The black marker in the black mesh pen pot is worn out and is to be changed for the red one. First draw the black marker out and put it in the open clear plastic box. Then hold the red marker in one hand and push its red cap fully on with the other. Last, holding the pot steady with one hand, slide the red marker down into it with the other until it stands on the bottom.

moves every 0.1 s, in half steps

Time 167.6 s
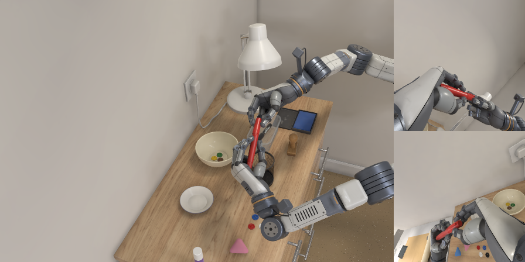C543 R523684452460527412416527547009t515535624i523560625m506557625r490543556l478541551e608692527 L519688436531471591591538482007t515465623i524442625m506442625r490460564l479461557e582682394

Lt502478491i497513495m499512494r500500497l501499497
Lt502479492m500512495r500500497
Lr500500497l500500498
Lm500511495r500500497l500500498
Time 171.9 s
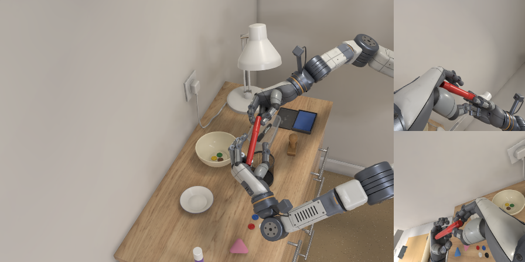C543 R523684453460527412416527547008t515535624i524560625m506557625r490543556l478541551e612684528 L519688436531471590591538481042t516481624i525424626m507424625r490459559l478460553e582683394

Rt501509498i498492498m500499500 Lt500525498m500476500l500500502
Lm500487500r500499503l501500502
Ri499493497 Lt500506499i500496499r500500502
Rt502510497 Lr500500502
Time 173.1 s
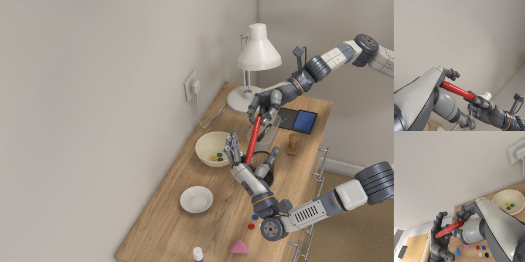C543 R524684453460527412416527547009t515535624i524560625m506558626r490543556l478541551e612684528 L519688436531471590591538481096t515513623i524395624m507394625r490460566l478461560e582683394

R503494515e508490512 L495504487
R514486544 L485512460
R518482561506498499500 L481524443496498499500
R516484552518492502500 L482538445487498495500
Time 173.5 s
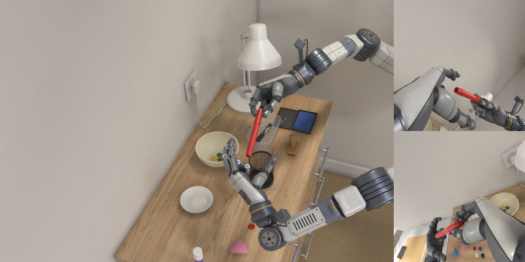C543 R526681461460528413416526547009t515535624i524560625m506558626r490543556l478541551e615682534 L516691429530472591591538481096t515513623i524395624m507394625r490460566l478461560e580687393

R511490537528488502500 L488554467477498491500
R507498524532486502500 L500570502472498488500
R505506517534484503500 L511580529468498487500
R502510511535484501500 L516580542469498490500
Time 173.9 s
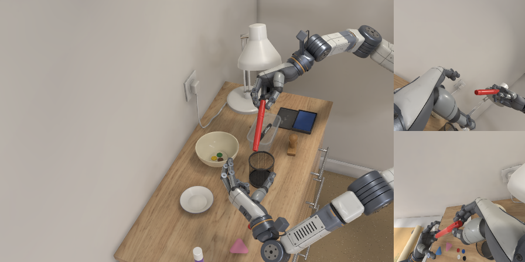C543 R528681467468547418411514542009t515535624i524560625m506558626r490543556l478541551e616681536 L516706428527488595594526476096t515513623i524395624m507394625r490460566l478461560e579689394

R501512506535486501500 L519584549469498490500
R502514502534486503500 L518584551471498490500
R500516502534484503500 L520584553471498490500e501490506
R500516500534484503500e502484472 L520586553471498490500e503498496
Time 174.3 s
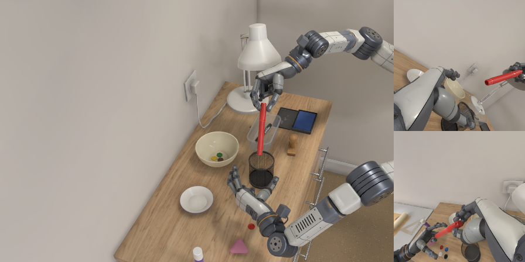C543 R529685469477567429406504534009t515535624i524560625m506558626r490543556l478541551e615680531 L519724439526507596596513474096t515513623i524395624m507394625r490460566l478461560e579685397

R500516500536486503500e502482470 L518586553473498491500e501504494
R500516500536486503500t501509497m500498499e498490471 L517582550477498491500e493508503
R498520498534486503500e496496471 L516572544479498492500e490508508
R498522498534486503500 L512560533483500495500e493510505
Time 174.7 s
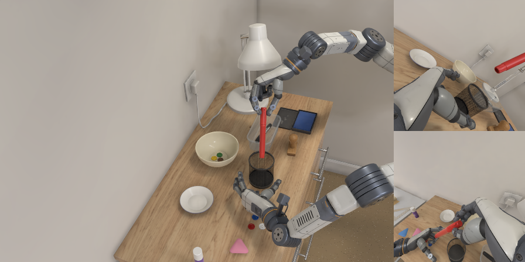C543 R529689469482581444403495524009t515535624i524560625m506558625r490543556l478541551e614678524 L523741449525520595596503474096t515513623i524395624m507394625r490460566l478461560e578687397

R500520498534486503500 L508538520490500498500e496512497
R501520496534486503500 L502518509e499508496
R501524496534484503500
R500524498534484503500
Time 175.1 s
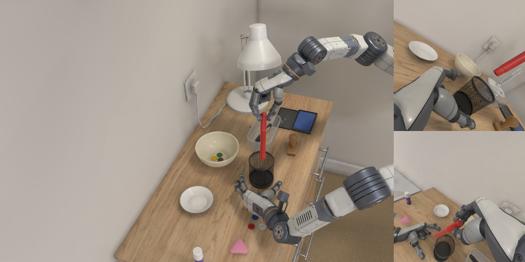C543 R529695469486594468401488510009t515535624i524560625m506558625r490543556l478541551e614677518 L524748453525525593597500474096t515513623i524395624m507394625r490460566l478461560e578689396

R500526500534486503500
R502526500534486503500
R502522502528488502500
R502510500514494501500
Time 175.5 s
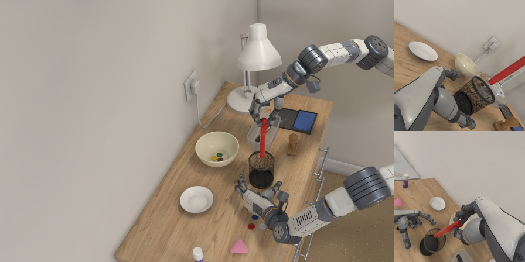C543 R529700470486598488401486497009t515535624i524560625m506558625r490543556l478541551e613678514 L524748453525525593597500474096t515513623i524395624m507394625r490460566l478461560e578689396

hold
R500500502500500500500
R500500502
hold
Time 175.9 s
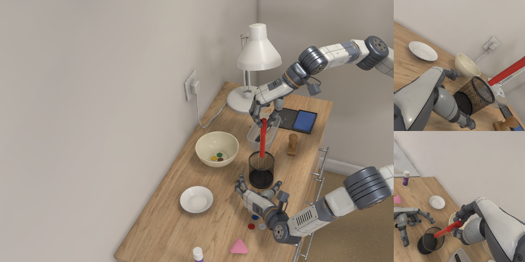C543 R529701470486599491401486495009t515535624i524560625m506558625r490543556l478541551e613678514 L524748453525525593597500474096t515513623i524395624m507394625r490460566l478461560e578689396

hold
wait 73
L502500502t500497501i500503501m500503500
L503500517i500502501m500502500
L502500533498498500500
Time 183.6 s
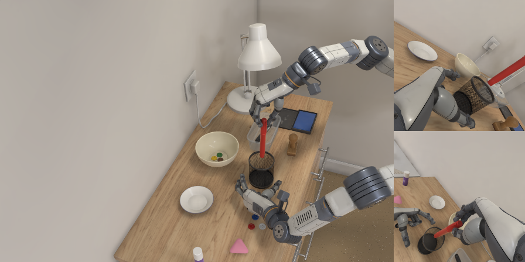C543 R529701470486599491401486495009t515535624i524560625m506558625r490543556l478541551e613678514 L524748453525525593597500474096t515511623i524396625m507395625r490460566l478461560e578689397

L506502542
L510504543
L511506539
L508506530
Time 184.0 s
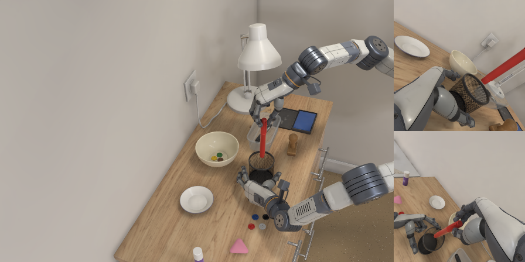C543 R529701470486599491401486495009t515535624i524560625m506558625r490543556l478541551e613678514 L525748462524526593597500475096t515510624i524396625m507396625r490460566l478461560e577688399

L506504520
hold
L500500500
hold
Lt500492501i500506500m500507500
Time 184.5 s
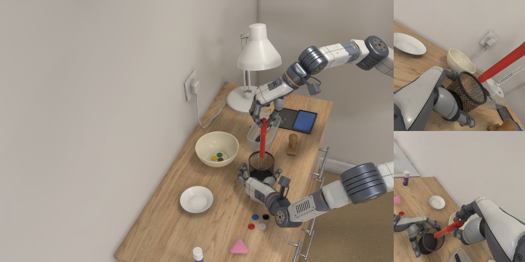C543 R529701470486599491401486495009t515535624i524560625m506558625r490543556l478541551e613678514 L526749466524526593597500475096t515510624i524396625m507396625r490460566l478461560e576688399

Lt500485501i500512500m500513500
Li500512500m500512500
Lt500499500i499500500m500501500
Lt500495500i500500501m500502500r500500499l501500499
Lt500489501i500503501m500504500r500500497l501500497
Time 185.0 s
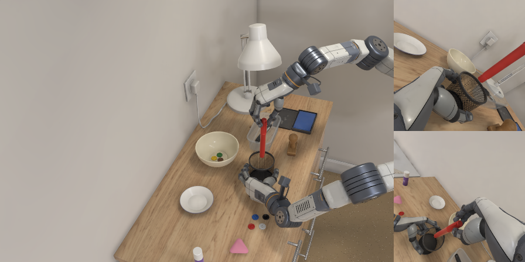C543 R529701470486599491401486495009t515535624i524560625m506558625r490543556l478541551e613678514 L526748466524526593597500475078t515499625i523406626m507406625r490460566l478461560e576688399

Lt500486500i500507500m500507500
Li500507500m500508500r500500497l501500497
Lr500500497
Ll500500498
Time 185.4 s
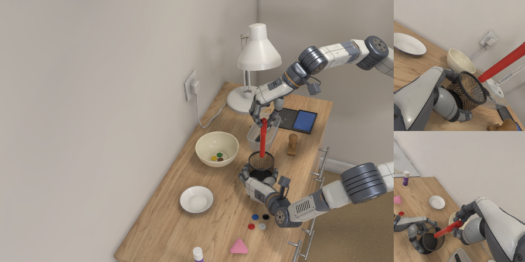C543 R529701470486599491401486495009t515535624i524560625m506558625r490543556l478541551e613678514 L526749466524526593597500475074t515497625i524408626m507407625r490460561l479460556e576688399

Lr500500497l500500498
R500504500 Ll500500498
R496522499502500498500 Lr500499497l500499498
R494542499504500499500
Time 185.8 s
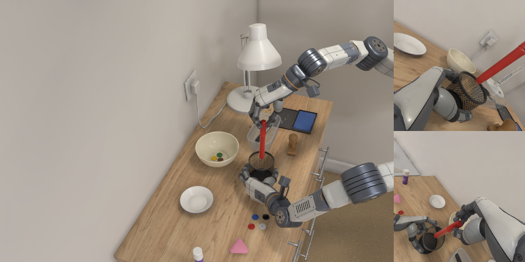C543 R529703471487599492401486495009t515535624i524560625m506558625r490543556l478541551e613678514 L526748466524526593597500475074t515497625i524408626m507407625r490460559l479460553e576688399

R496560497
R498568500 Li499505500r499499499l500499498
R500574500500500498500
R500572500e487532524
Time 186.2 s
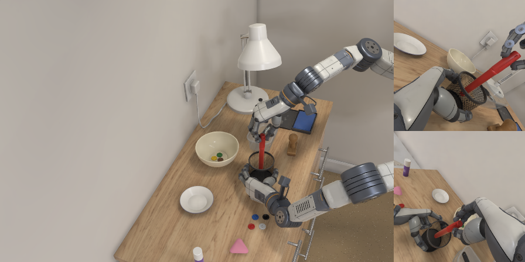C543 R529719470488599493401487495009t515535624i524560625m506558625r490543556l478541551e611682519 L526748466524526593597500475074t515497625i523408625m507407625r490458557l478459551e576688399

R502562500e487534522 Lr500499499
R500546500e491530516
R500534500e492524511
R500526500e495518507 L500500500500502498500
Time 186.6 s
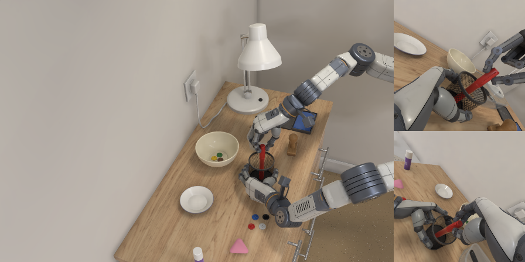C543 R529728470488599493401487495009t515535624i524560625m506558625r490543556l478541551e608689523 L526748466524526593597500475074t515497625i523408625m507407625r490458556l478459551e576688399

Re497510504 L500500500
R500502500 L500500500500500500500
Rt501510497i498493498m500497499
hold
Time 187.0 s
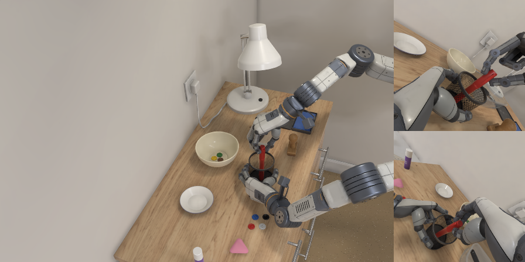C543 R529729470487599493401487495009t515535624i524560625m506558625r490543556l478541551e608690523 L526748466525526593597500474074t515497625i523408625m507407625r490458556l478459551e576688400

Rt501507498i498495499m500498499 Lt501491501i500504501m500505500
Rt500502499i500498499m500499499 Lt500497500i500501500m500502500
Rt500499500i501501500m500501500 Lt500501500i500499500m500499500
Rt500497500i501503500m500504500 Lt500503500i500497500m500497500
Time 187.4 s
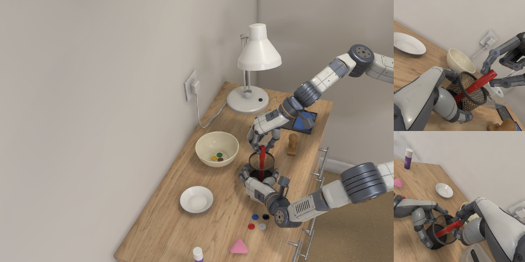C543 R529729470488599493401487495011t515533624i524561625m506558625r490543556l478541551e608690523 L526748466525526593597500475077t515499624i524407625m507406625r490458556l478459551e576688400

Rt500495500i500505500m500506500 Lt500504500i500495500m500495500
Rt500483500i500517500m500519500r500498504l500500503 Lt500514498i500490499m500488500r500500503l500500503
Rt500485500i499513500m500516500r500499503l500499503 Lt500512498r500501504l500501503
Rt500490500r500498506l501498506 Lt500508499i500493499r500500505l501502506
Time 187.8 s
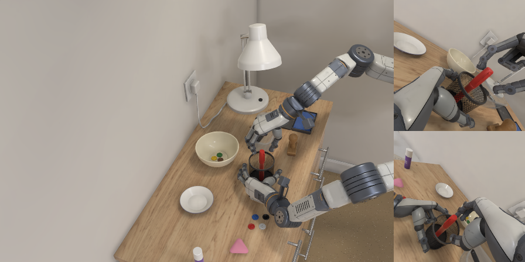C543 R529729470488599493401487495042t515518624i524576625m506576625r490542559l478541554e608690523 L526748466525526593597499474096t515511623i524397625m507394625r490458559l478459554e576688400

Rr500499504l500499503 Lr500500504l500501504
Rr500500504l500500503 Li500498500r500500503l500500503
Rr500500502l500500502 Lr500500502l500500502
Rr500500502 Lr500500502
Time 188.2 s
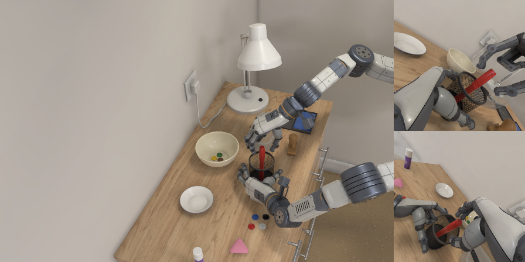C543 R529729470488599493401487495045t515516624i524576625m506577625r490541564l478540558e608690523 L526748466525526593597499474096t515512623i524394624m507394625r490458563l478460558e576688400

Rr500500502l501500501
Rr500500502l501500501 Lr500501501l501500501
Rr500499501 Lr500501501
Rr500499501
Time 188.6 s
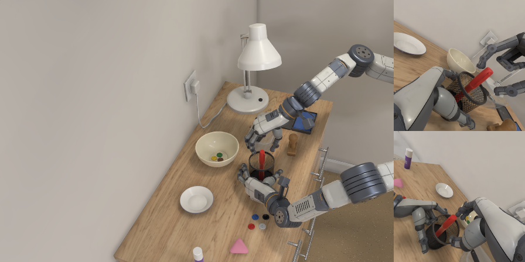C543 R529729470488599493401487495045t515516624i524576625m506577625r490541566l479540559e608690523 L526748466525526593597499474096t515512623i524395624m507394625r490459565l479460559e576688400

Lr500501501l500501501
hold
hold
hold
